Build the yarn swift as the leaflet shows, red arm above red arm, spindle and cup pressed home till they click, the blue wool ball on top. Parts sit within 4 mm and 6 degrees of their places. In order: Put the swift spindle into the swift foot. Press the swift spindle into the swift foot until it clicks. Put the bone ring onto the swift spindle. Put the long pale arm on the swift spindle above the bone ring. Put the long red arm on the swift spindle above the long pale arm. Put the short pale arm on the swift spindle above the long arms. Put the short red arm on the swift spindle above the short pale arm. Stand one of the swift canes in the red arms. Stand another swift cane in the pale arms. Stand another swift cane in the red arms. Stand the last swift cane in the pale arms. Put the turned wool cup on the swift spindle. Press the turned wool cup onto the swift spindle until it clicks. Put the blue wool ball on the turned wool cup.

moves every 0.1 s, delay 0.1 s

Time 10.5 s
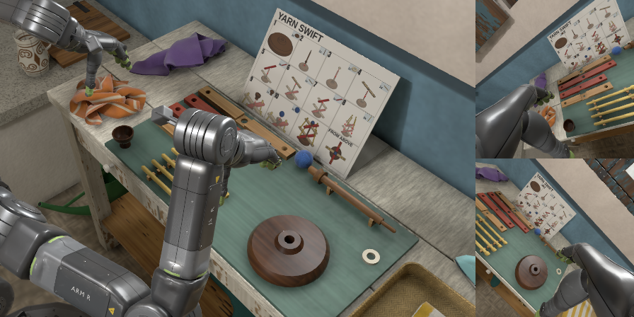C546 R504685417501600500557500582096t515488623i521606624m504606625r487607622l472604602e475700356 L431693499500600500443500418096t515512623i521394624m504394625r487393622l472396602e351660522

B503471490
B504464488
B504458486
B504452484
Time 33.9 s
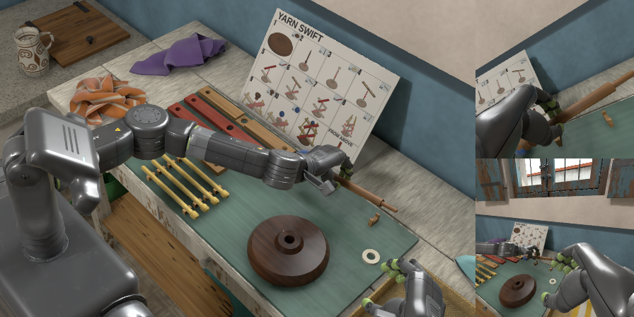C546 R560697372461571559558469575050t515514624i521579626m504579625r488580622l472582609e532737303 L562749475543589513440539430013t515467624i524439625m506439625r490458556l478458551e452711475

L481482484487498485500e480510517
L481482485487498486500
L481482484486498485500
L481482485487498485500
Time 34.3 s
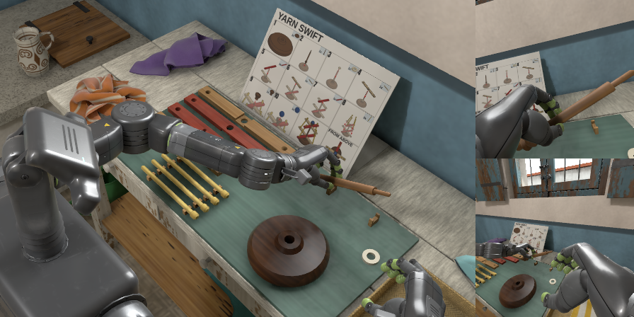C546 R560697372461571559558469575050t515514624i521579626m504579625r488580622l472582609e532737303 L556741468560580499451537421013t515467624i524439625m506439625r490457556l478458551e443715482

L481483484487498485500
L482483485487498486500e486515505
L482486485487498486500e487516503
L482489485487498485500e487520501
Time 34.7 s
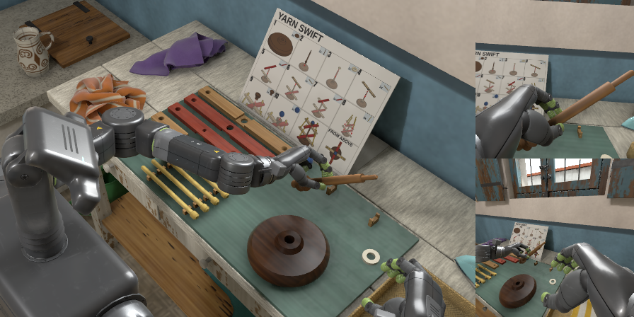C546 R560697372461571559558469575050t515514624i521579626m504579625r488580622l472582609e532737303 L549734461576564488460531414013t515467624i524439625m506439625r490457556l478458551e436722486

L482493484487498485500e487524498
L482495484487498485500e488527496
L482497483487498485500e488528493
L482499484487498485500e488530491
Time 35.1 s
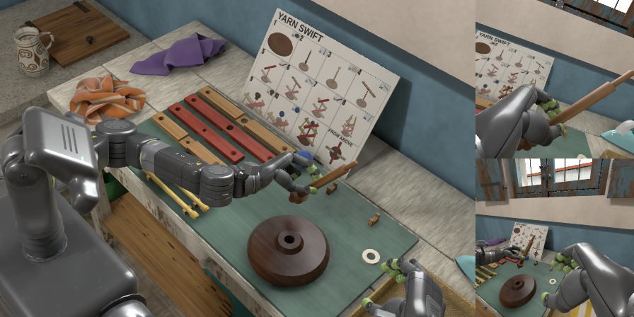C546 R560697372461571559558469575050t515514624i521579626m504579625r488580622l472582609e532737303 L543731455588544481469522408013t515467624i524439625m506439625r490457556l478458551e431731485

L483498484487498485500e489529489
L483500484487498485500e490529487
L483499483487498485500e489532482
L483499483487498485500e488538475
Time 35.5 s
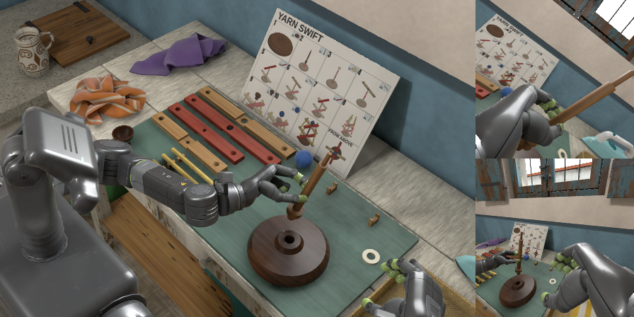C546 R560697372461571559558469575050t515514624i521579626m504579625r488580622l472582609e532737303 L537730448595521478475511404013t515467624i524439625m506439625r490457556l478458551e426743481

L483499482487498484500e486543468
L486500486490499488500e489534472
L492499494495499494500
hold
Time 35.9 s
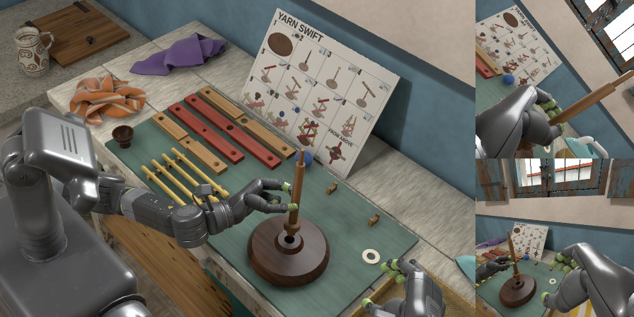C546 R560697372461571559558469575050t515514624i521579626m504579625r488580622l472582609e532737303 L531729442598500478478500402013t515467624i524439625m506439625r490457556l478458551e421757471

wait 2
L499500500
hold
L499500500
L499500500
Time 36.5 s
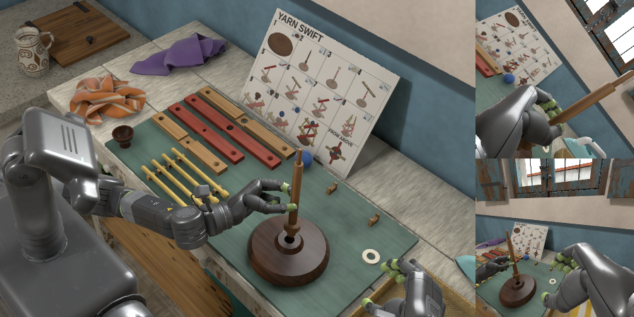C546 R560697372461571559558469575050t515514624i521579626m504579625r488580622l472582609e532737303 L531729442598500479479500402013t515467624i524439625m506439625r490457556l478458551e421759469

hold
hold
hold
L498503501
L498507501499500500500e495509492
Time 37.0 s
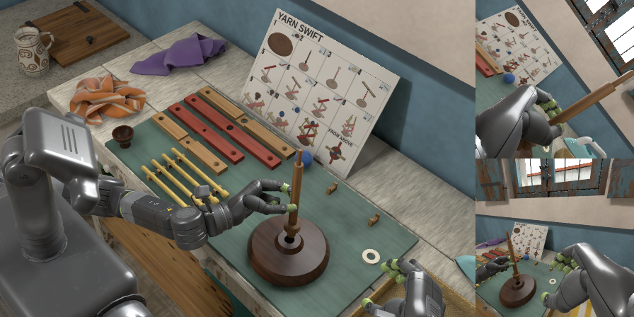C546 R560697372461571559558469575050t515514624i521579626m504579625r488580622l472582609e532737303 L531729441598500479479500402013t515467624i524439625m506439625r490457556l478458551e421759469

L498510501e493512489
L498509500e494511488
L498508500e494509490
L499508500e495509489
